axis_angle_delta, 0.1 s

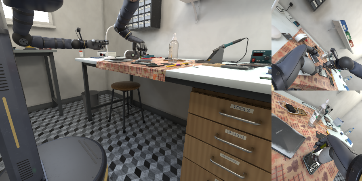R 601 -14 816, 13 -9 -99, 67 -72 16, 23, tips 15 28 124, 24 66 125, 7 66 125, -10 40 66, -21 40 59. L 470 230 905, 29 -96 0, -96 -29 0, 35, tips 15 -22 124, 24 -72 125, 6 -72 125, -10 -40 66, -22 -39 59. Base. Camera -69 -724 856, 63 72 -29, 75 -66 0

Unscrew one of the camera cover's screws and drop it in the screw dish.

right position: 0.0 -0.1 -0.5; rotation: -0.08 1.00 0.05 0.4; gripper: 2.2; thumb: 0.0 0.1 0.0; index: 0.0 0.0 0.0; middle: 0.0 0.0 0.0; ring: 0.0 0.0 0.0; little: 0.0 0.0 0.0
left position: 0.1 0.0 0.0; rotation: 0.23 0.97 0.00 0.1; gripper: 3.5; thumb: 0.0 0.0 0.0; index: 0.0 0.0 0.0; middle: 0.0 0.0 0.0; ring: 0.0 0.0 0.0; little: 0.0 0.0 -0.1
base: 0.0 0.0 0.0
